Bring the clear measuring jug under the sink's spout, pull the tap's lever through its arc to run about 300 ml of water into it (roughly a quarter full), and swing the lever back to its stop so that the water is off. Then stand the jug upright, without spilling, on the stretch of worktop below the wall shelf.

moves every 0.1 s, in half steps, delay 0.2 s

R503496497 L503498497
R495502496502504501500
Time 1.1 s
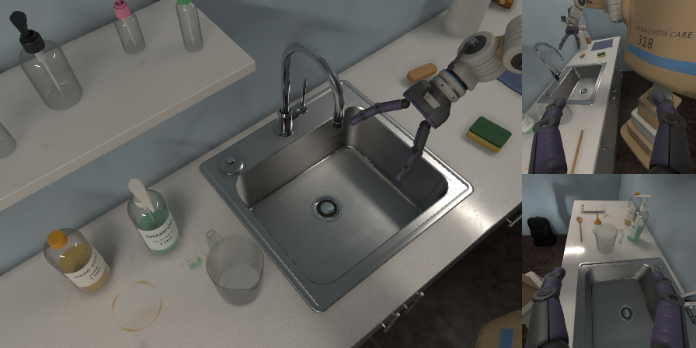C557 R549673379428559464454497589126t500426646i500574647e648641374 L511658242557542570572516432126t500575646i500426647e516629149

R484510497503510503500
R471520496505516504500
R463526497505522504500
R451534495505530507500
R444540494508534509500
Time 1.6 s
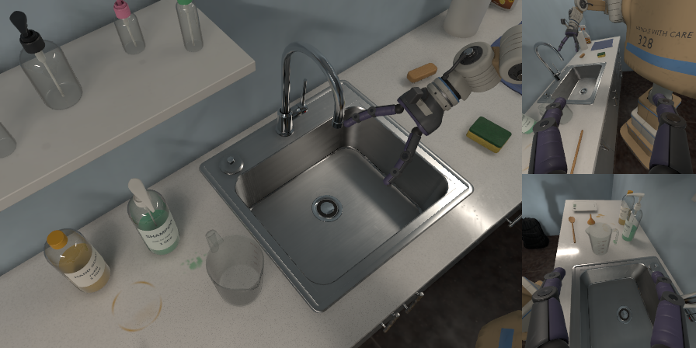C557 R546676379425558470459495591126t500426646i500574647e648643373 L511658242557542570572516432126t500575646i500426647e516628149

R439544495509538511500
R436544495508538509500
R436544495508538509500
R436544495508538509500
R439544495508538509500e428516538
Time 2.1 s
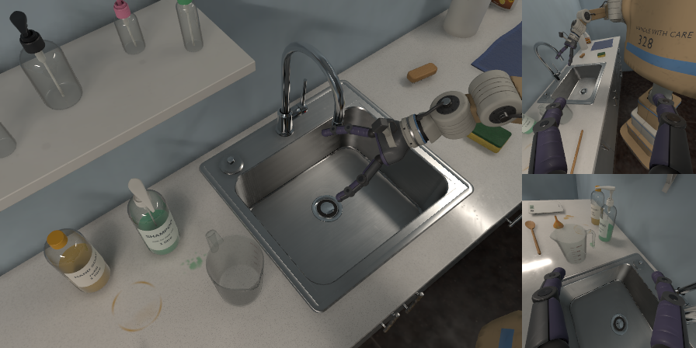C557 R529688379415553499491488599126t500426646i500574647e645649375 L511658242557542570572516432126t500575646i500426647e516628150

R441540494508536509500e409504541
R449536495509532508500e394484541
R456534496506528505500e382472536
R463530497506526505500
R469526497506522505500
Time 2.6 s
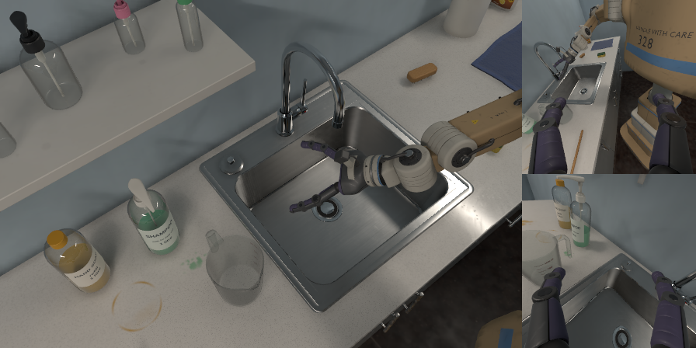C557 R514698379416547526520482596126t500426646i500574647e625650385 L511658243557542570572516432126t500575646i500426647e516629149

R479518497503514503500
hold
R501496498500502503500
hold
hold
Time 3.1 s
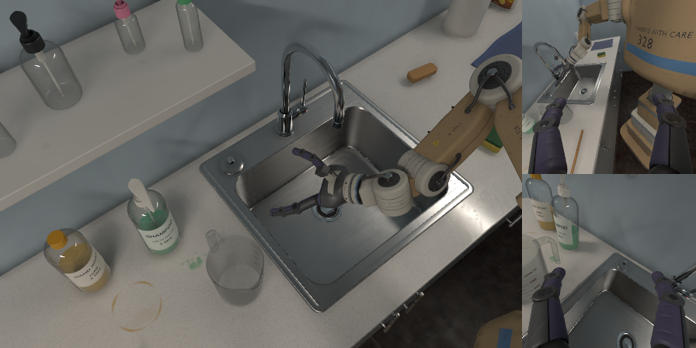C557 R507704379420544540535480591126t500426646i500574647e603646389 L511658242557542570572516432126t500575646i500426647e516628149

hold
hold
hold
R505494494
hold
hold
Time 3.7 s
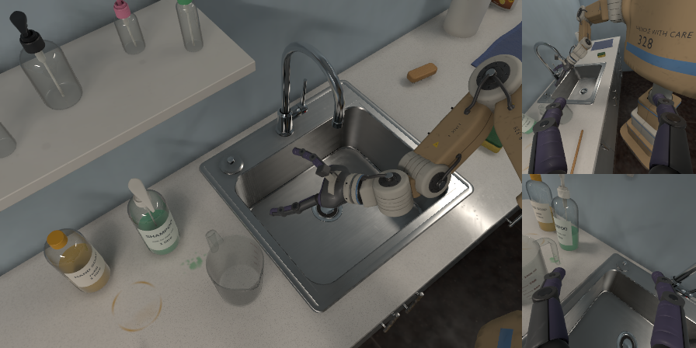C557 R507704379419543540535480591126t500426646i500574647e602647389 L511658242557542570572516432126t500575646i500426647e516629149

hold
Re500508500
hold
R504498495e501508498
Re501508498
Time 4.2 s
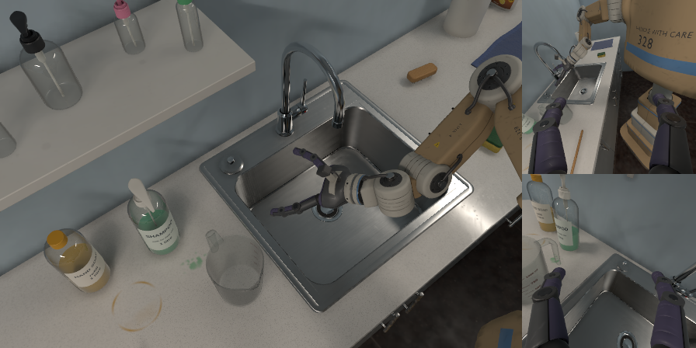C557 R507704379419543540535480591126t500426646i500574647e603647389 L511658242557542570572516432126t500575646i500426647e516629149

hold
Re503510497
hold
Re503508497
hold
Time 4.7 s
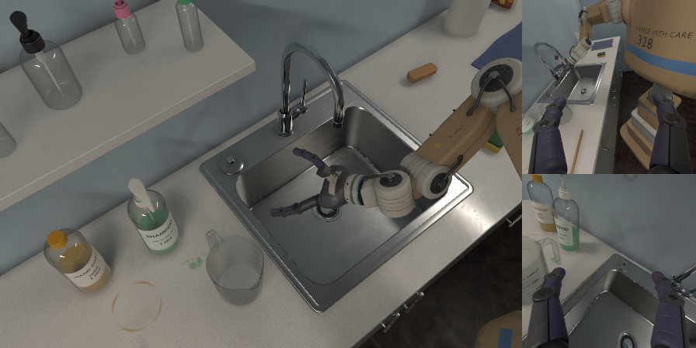C557 R507704379419543540535480591126t500426646i500574647e604649388 L511658242557542570572516432126t500575646i500426647e516629149

Re503508497
Re504514498
hold
Re504512498
hold
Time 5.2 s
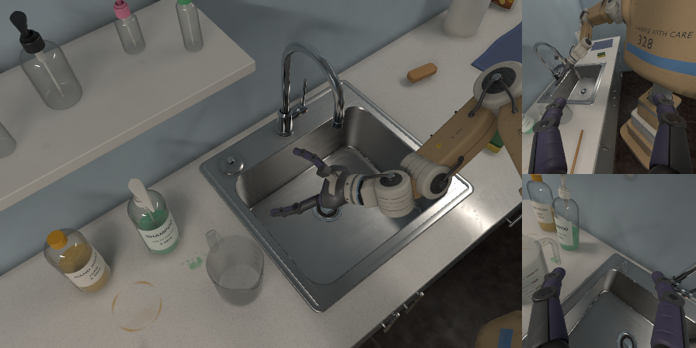C557 R507704379419543541535480591126t500426646i500574647e605651388 L511658242557542570572516432126t500575646i500426647e516629149

Re504512498
Re508514497
hold
Re508520497
Re512526495
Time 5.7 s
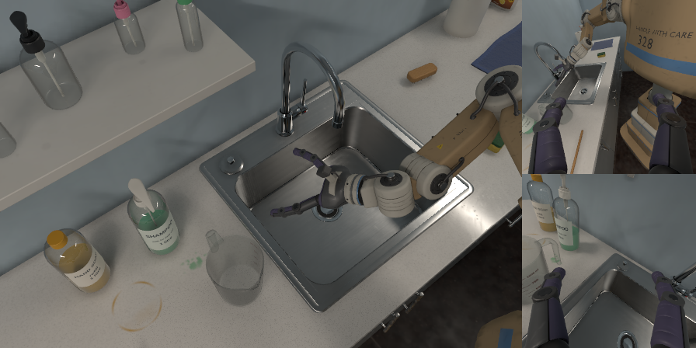C557 R507704379419543540535481591126t500426646i500574647e607653388 L511658242557542570572516432126t500575646i500426647e516628149

Re514532493
Re516538490
Re523548486
Re528560479
Re524556478
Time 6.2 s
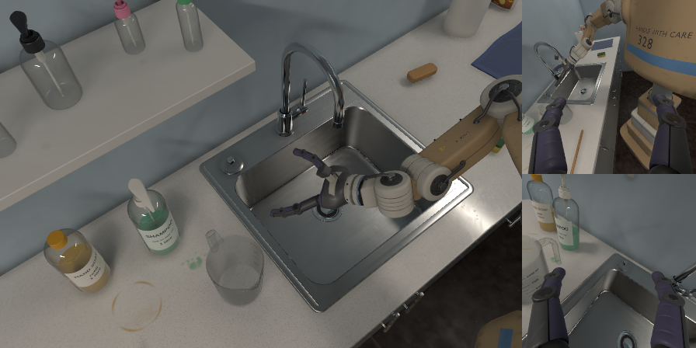C557 R507704379419543540535480591126t500426646i500574647e610658387 L511658242557542570572516432126t500575646i500426647e516628149

hold
hold
hold
Re504518493
Re514552475
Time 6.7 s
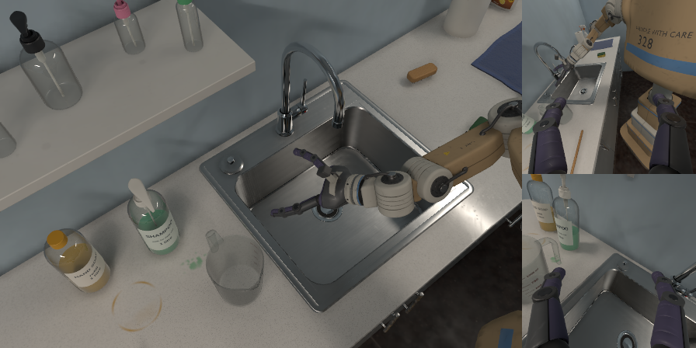C557 R507704379419543540535480591126t500426646i500574647e615668383 L511658242557542570572516432126t500575646i500426647e516628149

Re519580456
Re517594441
Re508594433
R501496498e498588429
Re487584423
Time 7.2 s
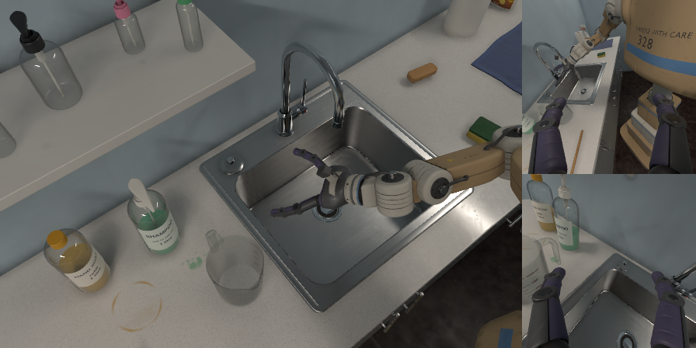C557 R507704379419543540535480591126t500426646i500574647e619682375 L511658242557542570572516432126t500575646i500426647e516629149

Re478578418
Re468570414
R503496500e459564412
Re451554413
Re441546409
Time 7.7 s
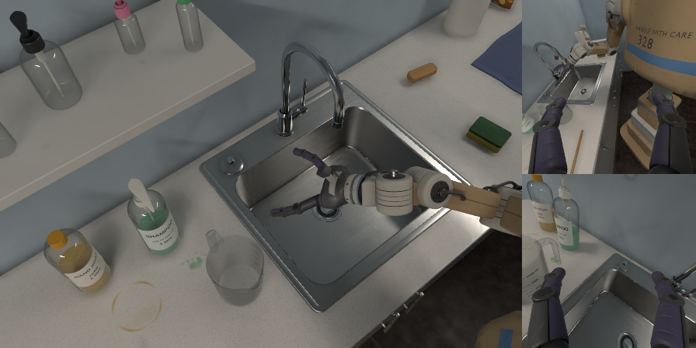C557 R507704379419543540535480592126t500426646i500574647e617703355 L511658242557542570572516432126t500575646i500426647e516628149

Re435536413
Re430526416
R504496498501502498500e424516419
Re418506424
R503496500e414496428
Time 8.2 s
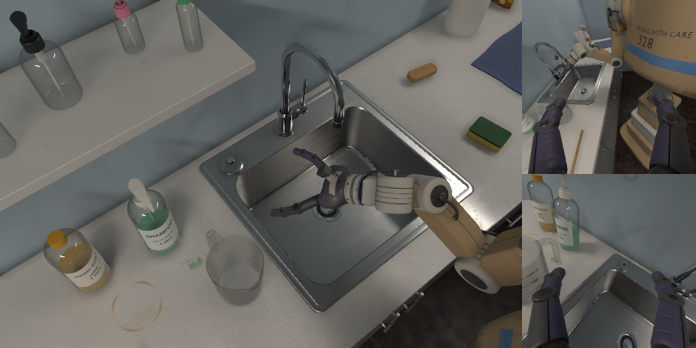C557 R507704379419543540535480592126t500426646i500574647e603714332 L511658242557542570572516432126t500575646i500426647e516628149

Re412486437
R501494498e417480447
R495490488496502499500e444484467
R487482473494502498500e474490488
R478472458491502495500e477492490
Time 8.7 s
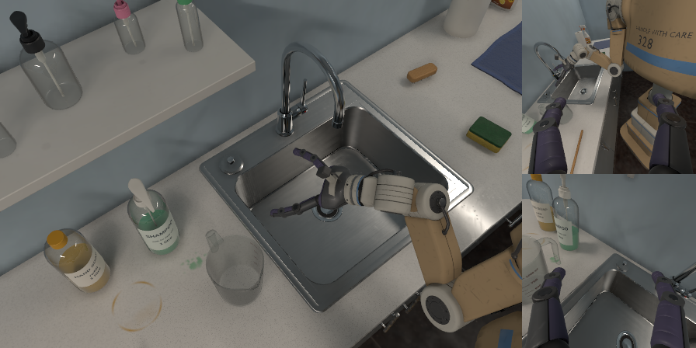C557 R507704379419543541535480591126t500426646i500574647e582713314 L511658242557542570572516432126t500575646i500426647e516629149

R469464447490504494500e493496502
R459460431485504493500e506502539
R457462418482504493500e487496552
R459466412481504491500e462484535
R463476408482504490500e449478507
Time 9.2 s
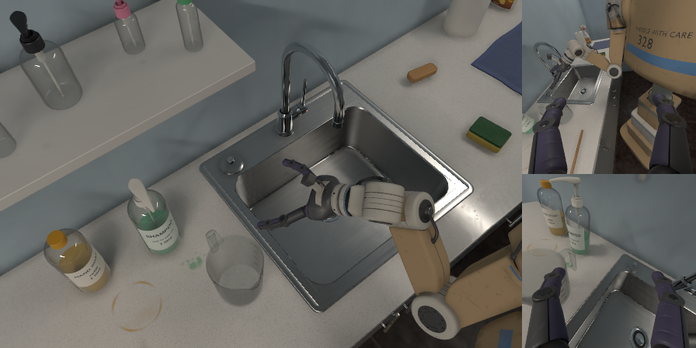C557 R499697366423550539537486592126t500426646i500574647e579711314 L511658242557542570572516432126t500575646i500426647e516629149

R478492409485504493500e463482494
R491506413487504494500
R503518426488502495500
R509524437491500495500
R513524451494500498500
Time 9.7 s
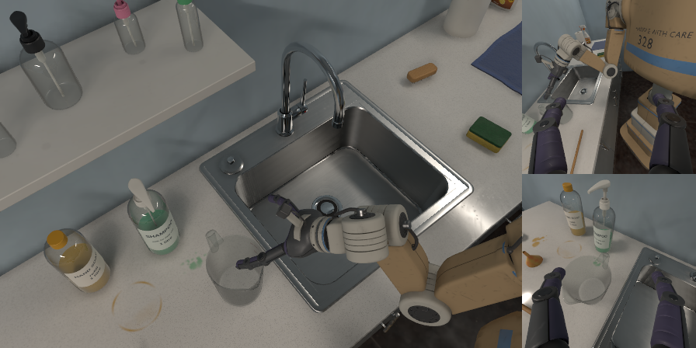C557 R492694343428561535541496591126t500426646i500574647e571708317 L511658242557542570572516432126t500575646i500426647e516628149

R513522461494500498500
R508512478
hold
R503500500
hold
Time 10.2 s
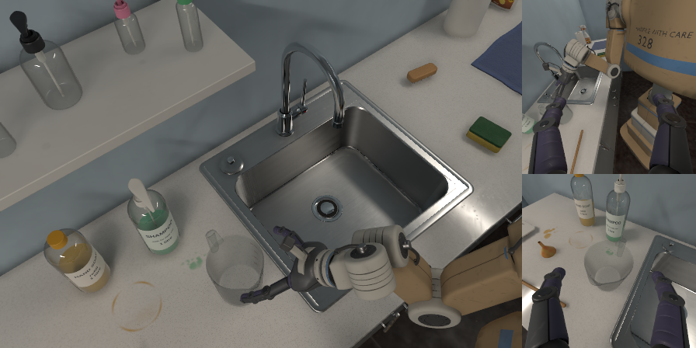C557 R494700331430564532542500591126t500426646i500574647e574709316 L511658242557542570572516432126t500575646i500426647e516629149

hold
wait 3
R503496503
hold
R503498503
R503498503
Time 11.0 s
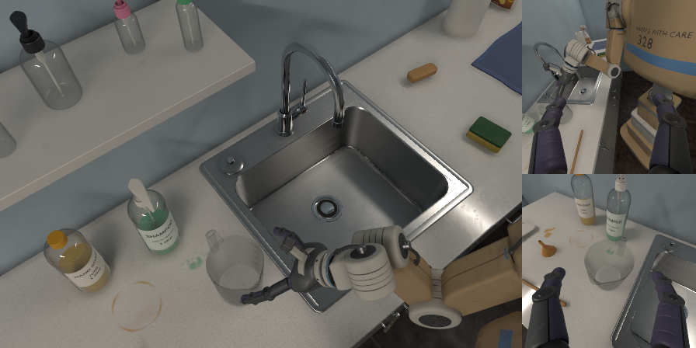C557 R494700331430564532542500591126t500426646i500574647e574709316 L511658242557542570572516432126t500575646i500426647e516628149

hold
R502498501
R495508503
R485520508
R475534513
R467544517e499484599
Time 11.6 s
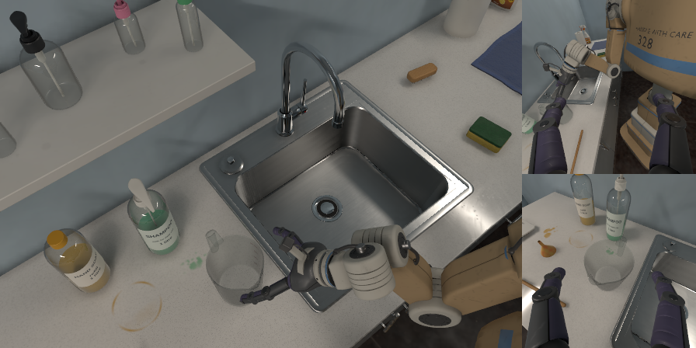C557 R493701331430564532542500591126t500426646i500574647e574709317 L511658242557542570572516432126t500575646i500426647e516628149

R466546515e503468632
R467546517e505452641
R474540518e503448613
R478536516e497454580
R481526510e495466549
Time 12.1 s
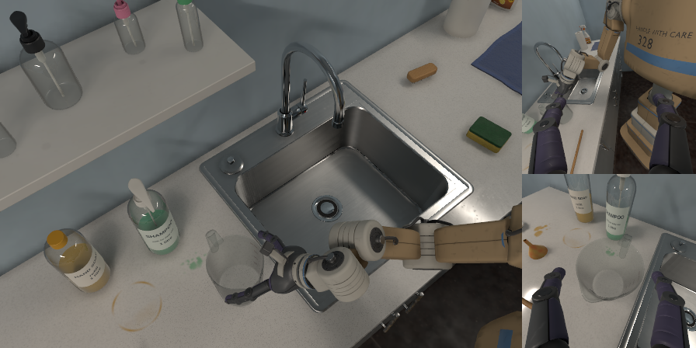C557 R485712335431564533542499591126t500426646i500574647e574704344 L511658242557542570572516432126t500575646i500426647e516629149

R486520507
R492510503
hold
hold
hold
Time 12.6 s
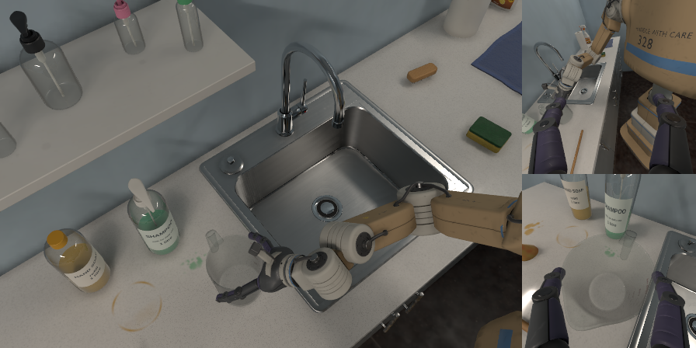C557 R480720338431564532542500591126t500426646i500574647e574695356 L511658242557542570572516432126t500575646i500426647e516629149

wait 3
R503498497
hold
hold
R503496500
hold
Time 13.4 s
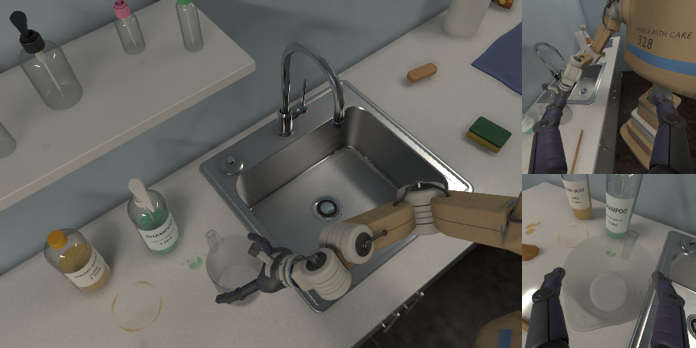C557 R480720337430564532542500591126t500426646i500574647e574695356 L511658242557542570572516432126t500575646i500426647e516629149

Rt500511500i500489500
Rt500512500i500488500
Rt500511500i500489500
Rt500506500i500503500
Rt500507503i500483503
Rt500521504i500458502
Rt500534502i500438494
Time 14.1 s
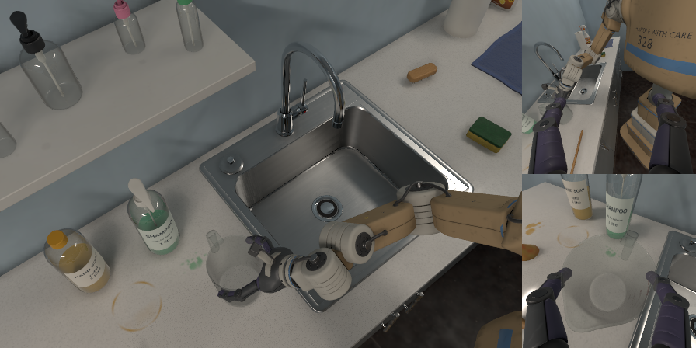C557 R480720337430564532542500591113t500437646i500566646e574695356 L511658242557542570572516432126t500575646i500426647e516629149

Rt500536501i500443494
R503490500t500538499i500443492
R504474501
R509458508500502500500i500442492
R522450524500508500500e515526471
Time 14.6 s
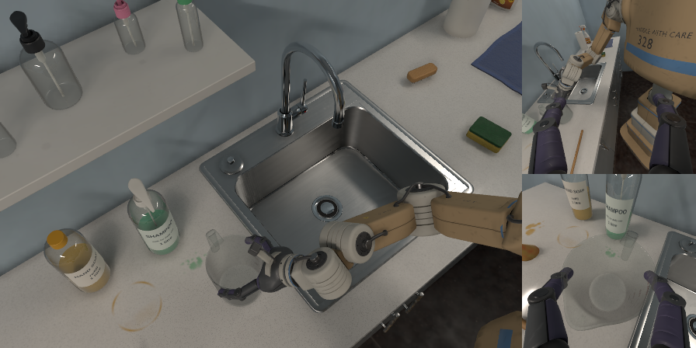C557 R480719338431564532542500591108t500437647i500562648e574696356 L511658242557542570572516432126t500575646i500426647e516629149

R537456545502512501500e526520485
R553470567502518501500e537514503
R563482583502522501500
R568488590500524500500
R569492588500522500500
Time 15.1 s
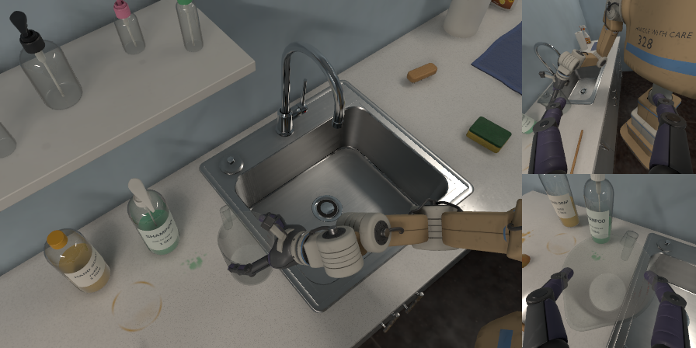C557 R488710349434564538550500586108t500438647i500562648e580703350 L511658242557542570572516432126t500575646i500426647e516629149

R569498586502520501500
R570504587502518501500
R570510584502514501500
R570514584500512500500
R569516583503512500500
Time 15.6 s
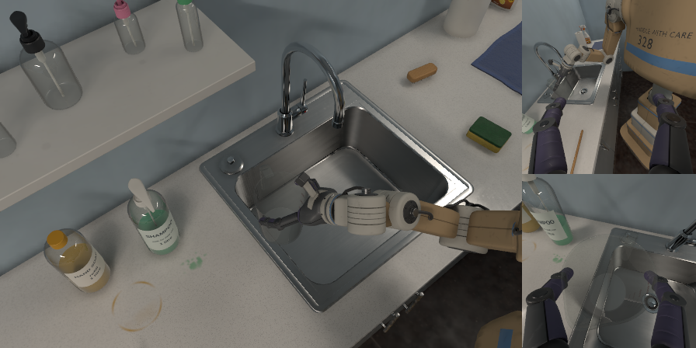C557 R506710372441564549564501576108t500438647i500562648e596707350 L511658242557542570572516432126t500575646i500426647e516629149

R565530577503514500500
R553554567502514501500
R542576555500512500500e584466559
R535592546500508500500e581452575
R536594541500506500500e559464548
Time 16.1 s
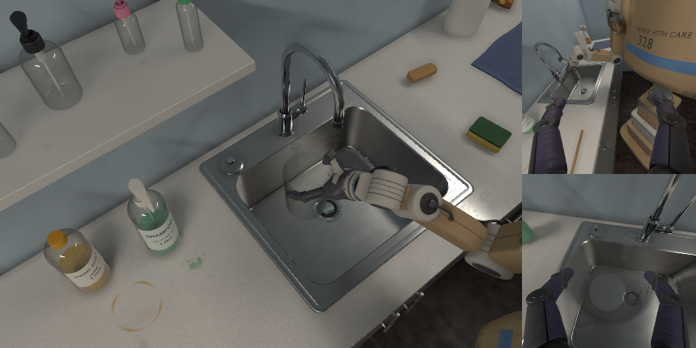C557 R521721392447564555572500569108t500438647i500562648e610711340 L511658242557542570572516432126t500575646i500426647e516629149

R543586545
R546576548503502500500
R544566543e521492497
R541560538e514492502
R533556529
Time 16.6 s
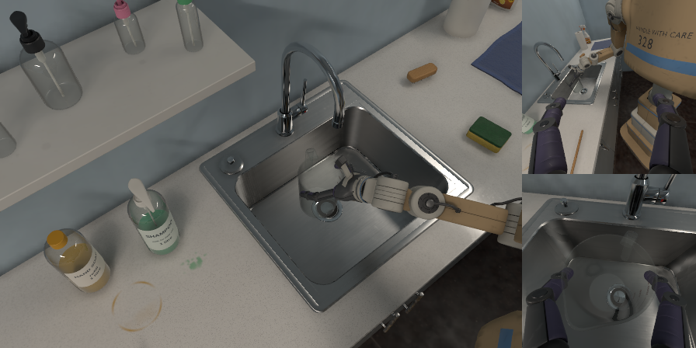C557 R530743404449564557575500566108t500438647i500562648e625704349 L511658242557542570572516432126t500575646i500426647e516629149

R523550520
R513544509
R507536504
R503526500
R501514498
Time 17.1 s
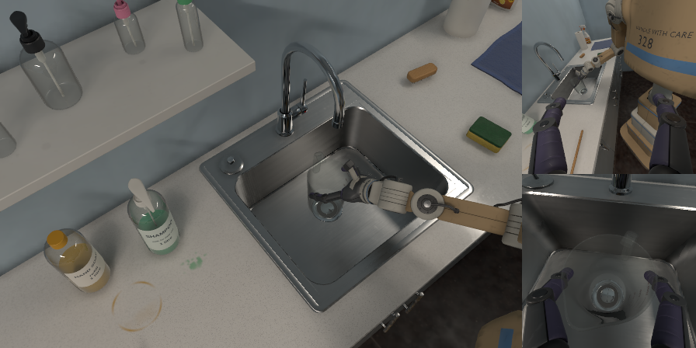C557 R538759411449564558575500566108t500438647i500562648e627704348 L511658242557542570572516432126t500575646i500426647e516629149

R503506497
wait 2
R503496497t500521502i500467501
R503494497t500502501i500497501
R504492495t500498500i500502500
R505488494t500496500i500503501
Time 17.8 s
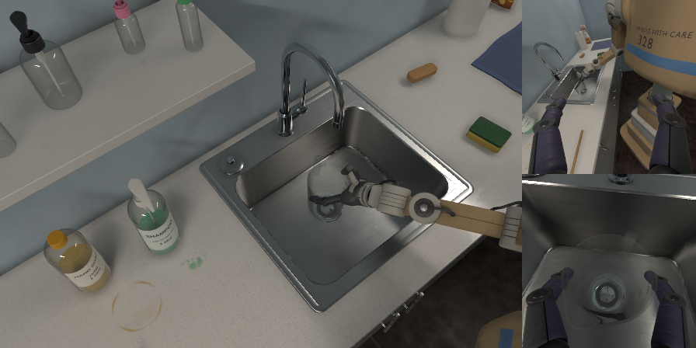C557 R538762411449564558575500566109t500438647i500563647e625705347 L511658242557542570572516432126t500575646i500426647e516629149

R509482489t500491500i500507501
R512476486i500508500
R516468482t500493499e524490500
R520462477i500502499
R522458474t500499500
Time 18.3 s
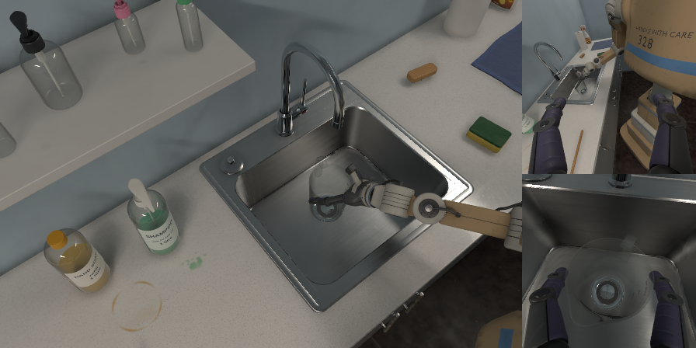C557 R539759410449564558575500566126t500428647i500572648e628704346 L511658242557542570572516432126t500575646i500426647e516629149

R522460474
R514472483
hold
hold
hold
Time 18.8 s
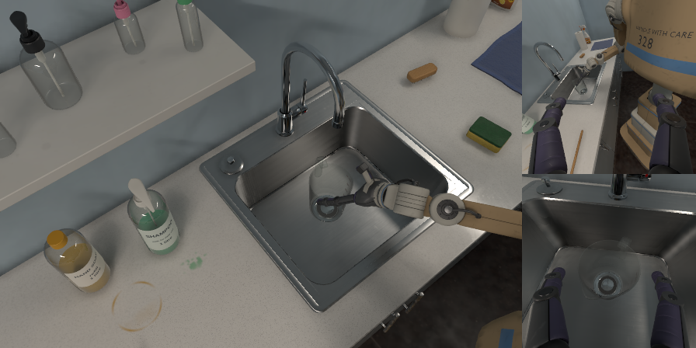C557 R544751404449564558575500566126t500425646i500574647e636701344 L511658242557542570572516432126t500575646i500426647e516628149

hold
R504486511500498500500t500506500i500494500
R505474525499496502500t500512500i500488500
R506462539500494503500i500489500
R506454548502492501500t500509499i500490499e508468546
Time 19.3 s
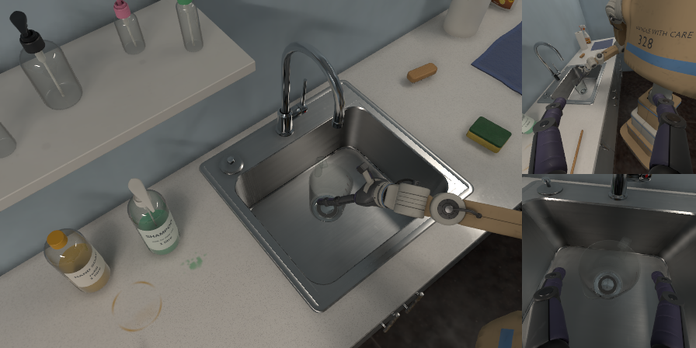C557 R544750405449564558575499566126t500427647i500572647e636701345 L511658242557542570572516432126t500575646i500426647e516628150

R507444559502488501500t500507499i500490499
R508436567502486501500t500506500i500489500
R510432572503486503500t500506500i500488500
R508430573503488503500t500507500i500488500
R503426574502488504500t500507500i500488500e487446560
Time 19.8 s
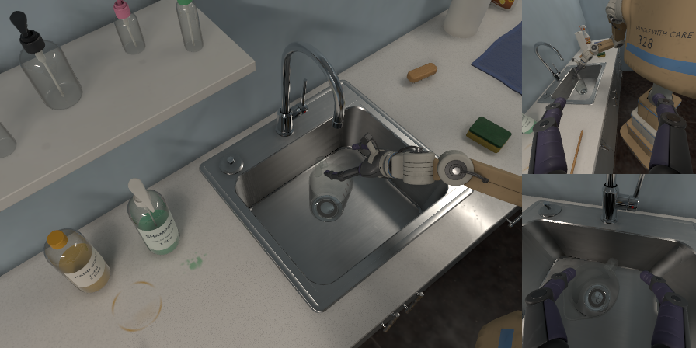C557 R545738419444563554569500573095t500443646i500554646e637692357 L511658242557542570572516432126t500575646i500426647e516629149

R494428569502488501500t500508500i500488500
R482424567502488501500t500508500i500488500
R471424562502490501500t500508500i500488500
R463424558502490501500t500508500i500488500
R460428553502492501500t500510500i500488500
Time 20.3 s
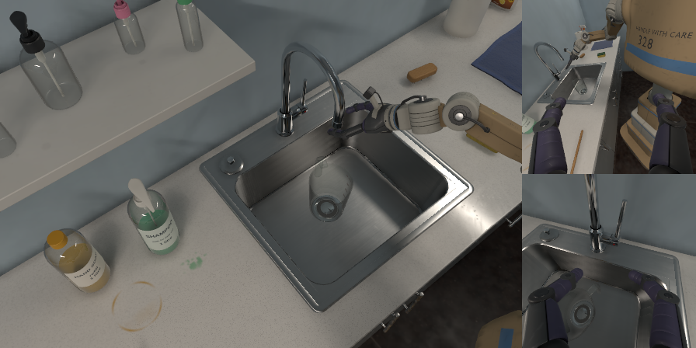C557 R544720438436561548560500580066t500454646i500536647e634679371 L511658243557542570572516432126t500575646i500426647e516629149

R458436551502492501500t500512500i500488500
R458446548502494501500t500512500i500493500e433458535
R458462543502496501500t500512500i500495500e427472527
R456478536502498501500t500512500i500496500e431476519
R461492530t500503499i500495498e434480515
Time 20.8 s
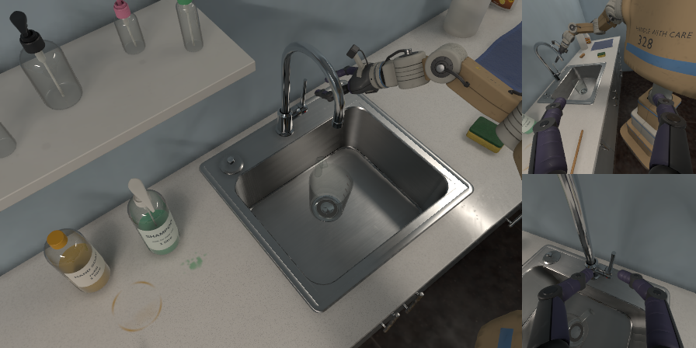C557 R533704452432559543554500584033t500470646i500519647e619666383 L511658242557542570572516432126t500575646i500426647e516629149

R466498524t500512496i500479492e440486509
R472502518t500504499i500495499e444490504
R478502513t500514495i500484492
R489498504t500499502i500510504
hold
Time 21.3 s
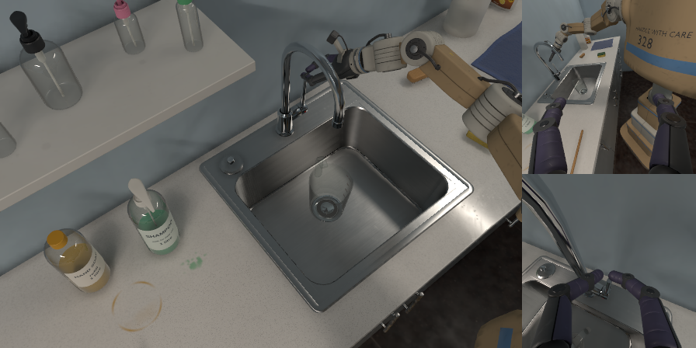C557 R522703461431559543553500585004t500485644i500505643e603661386 L511658242557542570572516432126t500575646i500426647e516629149

hold
hold
R502496494
R502498494t500504500i500496500
R501512496
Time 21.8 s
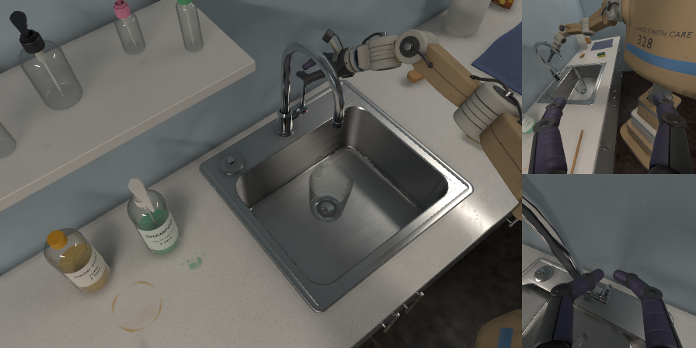C557 R520703462431559543553500585014t500484646i500515646e600661386 L511658242557542570572516432126t500575646i500426647e516628149

R500530500t500504500i500495500
R499540502t500504500i500495500
R497542500t500504500i500495500
R499536502t500504500i500495500
R501526498t500504500i500496500
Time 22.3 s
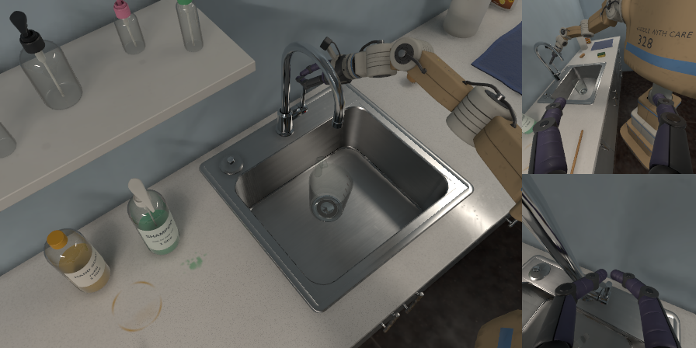C557 R520710463431559543553500585003t500490646i500509647e597663386 L511658242557542570572516432126t500575646i500426647e516628149

R511512491t500503499i500495498
R520502480t500513493i500480489
R526496473t500509496i500487494
R530498465t500518490i500475485
R534500461500498500500t500528482i500464473
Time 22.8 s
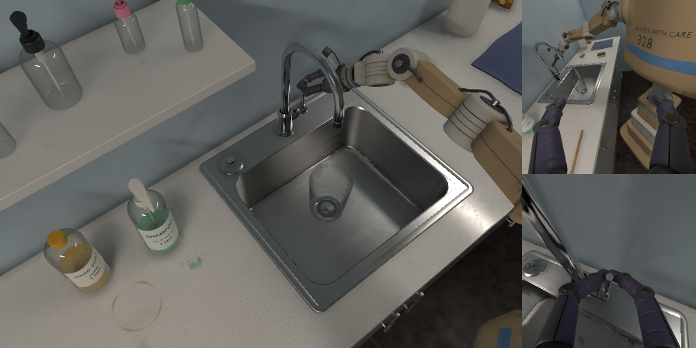C557 R521716462431559543553500585000t500493646i500503645e597666385 L511658242557542570572516432126t500575646i500426647e516628149

R537504458t500530479i500460467
R534508461500500500500i500461468
R530510465t500530480
R525508474
R518504482
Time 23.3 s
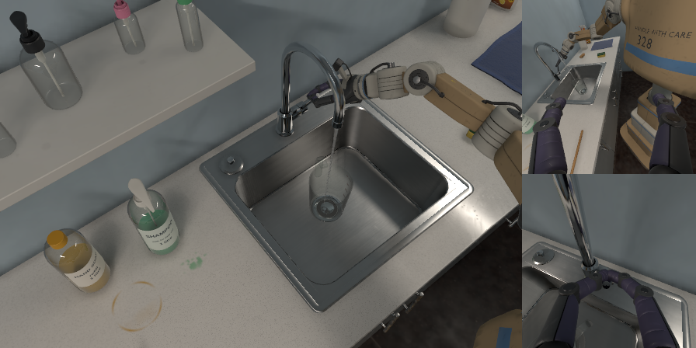C557 R527718453431558543553500585000t500493645i500503645e612672382 L511658242557542570572516432126t500575646i500426647e516629149

R517486483
R518468479e523490501
R519456472
R522454469
R526474470
